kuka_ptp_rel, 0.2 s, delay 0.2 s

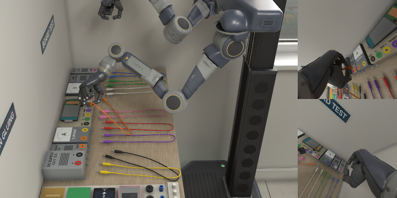R joints -51 88 51 93 -66 -98 -31, 537 -117 340, 0 0 -100, 100 0 0, 6, tips 17 32 106, 18 62 108, 6 43 74, -10 40 66, -21 39 60. L joints 11 45 -37 79 -24 -95 17, 606 250 132, -5 57 -82, -97 -21 -9, 0, tips 17 -36 106, 19 -56 108, 6 -45 62, -10 -43 56, -22 -42 51. Torso joints 615. Base. Camera 422 1518 999, -3 -83 -55, -100 3 1

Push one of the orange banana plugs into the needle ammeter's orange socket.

R: GRIP(6.0)
L: PTP_REL {A1 7.50, A2 -4.43, A3 -3.71, A4 3.96, A5 -0.75, A6 10.73, A7 -9.05}
L: GRIP(0.0)
L: SET_thumb({thumb_x -0.1, thumb_y 4.4, thumb_z 2.6})
L: SET_index({index_x -0.6, index_y -4.2, index_z 3.1})
